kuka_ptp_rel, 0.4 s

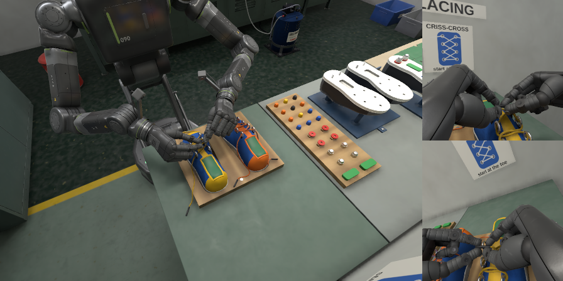R joints 41 22 -39 100 33 -39 78, 581 20 118, 19 89 -42, 98 -17 10, 0, tips 15 37 124, 16 55 126, 7 43 74, -10 40 66, -22 39 60. L joints 42 39 -49 103 15 -14 72, 579 51 124, 40 -76 -51, -78 2 -63, 0, tips 15 -38 125, 16 -55 126, 6 -43 68, -10 -41 60, -21 -40 55. Torso joints 239. Base. Camera 927 -89 604, -56 24 -80, 45 89 -4

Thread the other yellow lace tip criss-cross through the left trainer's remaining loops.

R: SET_thumb({thumb_x 0.8, thumb_y 4.3, thumb_z -1.5})
R: SET_index({index_x 0.8, index_y -4.7, index_z -2.2})
R: SET_middle({middle_x 0.0, middle_y 0.5, middle_z -2.7})
R: SET_ring({ring_x 0.0, ring_y 0.0, ring_z -3.0})
R: SET_little({little_x 0.3, little_y -0.3, little_z -2.6})
